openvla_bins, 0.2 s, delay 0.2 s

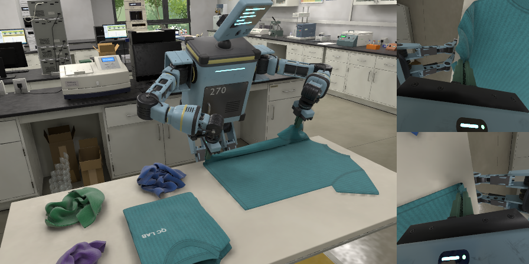R 45 113 1478, -13 69 71, -35 -70 62, 3. L 509 -36 1618, -11 75 66, 36 65 -67, 3. Base. Camera 1516, -3 -93 -37

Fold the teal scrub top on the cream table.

132 134 121 133 127 129 3 137 145 111 130 128 128 1 128 128 128
